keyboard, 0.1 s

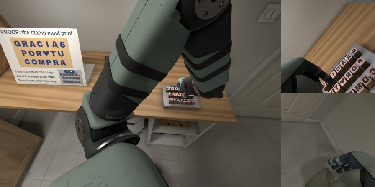R 472 378 -177, 0 100 0, 98 0 20, 81, tips 13 -10 103, 18 89 104, 3 90 105, -11 90 102. L 195 470 338, 1 100 -1, -5 -1 -100, 12, tips 13 -22 104, 13 -57 106, 5 -36 62, -8 -34 55. Base. Head 58 54. Camera 581, 0 81 58, 100 0 0

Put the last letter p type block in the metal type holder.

L> a3 r5 w4 z2 thumb 0 3 0 index 0 -3 0
